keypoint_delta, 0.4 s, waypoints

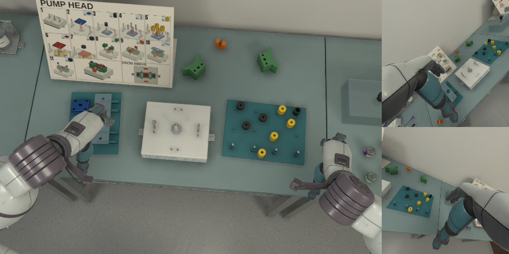R 342 1128 266, 0 100 0, 36 0 93, 119, tips 21 -14 152, 30 130 154, 6 130 155. L -230 1081 315, 0 100 0, -36 0 -93, 119, tips 21 14 152, 30 -130 154, 6 -130 154. Base. Camera 1437, 1 95 32, 100 -1 0

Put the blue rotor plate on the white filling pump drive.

B502502510
